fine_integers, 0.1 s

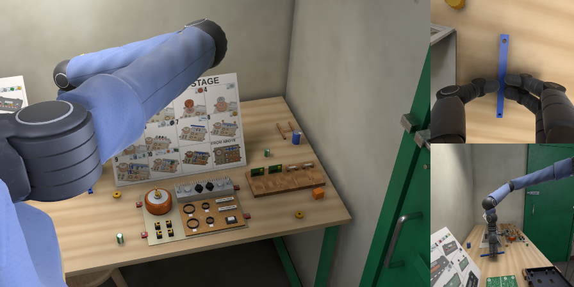R 698 -244 7, -1 2 -100, -8 100 2, 7, tips 0 -16 159, 15 13 160, -15 13 160. Base. Camera -591 -313 1180, 73 -21 -65, -27 -96 -1
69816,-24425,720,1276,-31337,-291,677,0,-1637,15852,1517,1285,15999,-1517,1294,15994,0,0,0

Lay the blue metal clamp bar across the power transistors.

69805,-24430,2034,1273,-31339,-290,0,0,-88,14855,1517,133,15303,-1517,144,15297,-2,3,-1
